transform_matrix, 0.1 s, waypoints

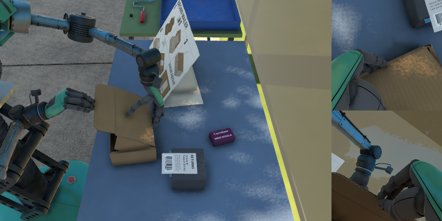R 382 86 203, 85 31 -42, 39 14 91, 0, tips 14 42 124, 22 51 125, 5 50 123, -12 51 122, -27 53 109. L 541 126 117, -50 -46 -73, -72 -25 65, 96, tips 15 8 124, 21 -104 125, 4 -107 125, -12 -108 121, -28 -103 103. Base. Camera 746 -467 876, -13 64 -76, 98 20 0
right matrix: -0.342 0.395 0.853 0.382 0.940 0.139 0.313 0.086 0.005 0.908 -0.419 0.203; gripper: 0.000; thumb: 0.014 0.042 0.124; index: 0.022 0.051 0.125; middle: 0.005 0.050 0.123; ring: -0.012 0.051 0.122; little: -0.027 0.053 0.109
left matrix: 0.487 -0.717 -0.498 0.541 -0.849 -0.254 -0.464 0.126 0.206 0.649 -0.733 0.117; gripper: 0.096; thumb: 0.015 0.008 0.124; index: 0.021 -0.104 0.125; middle: 0.004 -0.107 0.125; ring: -0.012 -0.108 0.121; little: -0.028 -0.103 0.103
base: 0.000 0.000 0.000

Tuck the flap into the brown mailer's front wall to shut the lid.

right matrix: -0.343 0.247 0.906 0.384 0.939 0.085 0.332 0.086 0.006 0.965 -0.261 0.185; thumb: 0.015 0.045 0.123; index: 0.022 0.049 0.125; middle: 0.005 0.051 0.124; ring: -0.012 0.052 0.122; little: -0.027 0.054 0.109
left matrix: 0.489 -0.711 -0.505 0.540 -0.848 -0.252 -0.467 0.125 0.205 0.656 -0.726 0.115; gripper: 0.095; thumb: 0.015 0.010 0.124; middle: 0.004 -0.103 0.126; ring: -0.012 -0.103 0.122
